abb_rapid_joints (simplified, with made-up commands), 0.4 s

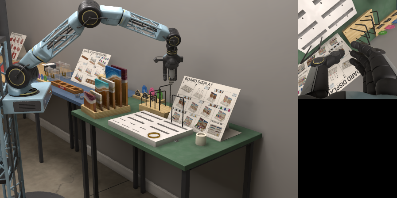R joints 15 46 24 70 3 64 -86, 883 78 271, 3 35 -94, 6 94 35, 16, tips 0 -21 175, 30 18 178, 0 19 178, -30 18 178. Torso joints 526. Base. Camera 505 -2070 812, 11 95 -29, 99 -12 0
MoveAbsJ [14.9,45.6,24.4,70.3,3.5,64.0,-85.6], v10, fine, tool0;
g_MoveTo 16.1;
Set_thumb [0.0,-20.7,175.3];
Set_index [30.3,18.4,178.1];
Set_middle [0.0,18.7,178.4];
Set_ring [-30.3,18.3,178.0];
Set_torso [525.7];
Set_base [0.0,0.0,0.0];

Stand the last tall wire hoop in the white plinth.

MoveAbsJ [11.7,50.4,27.5,63.0,-0.5,72.2,-96.4], v150, fine, tool0;
g_MoveTo 15.9;
Set_thumb [0.0,-20.9,175.3];
Set_index [30.3,18.1,178.1];
Set_middle [0.0,18.8,178.3];
Set_ring [-30.3,18.0,177.9];
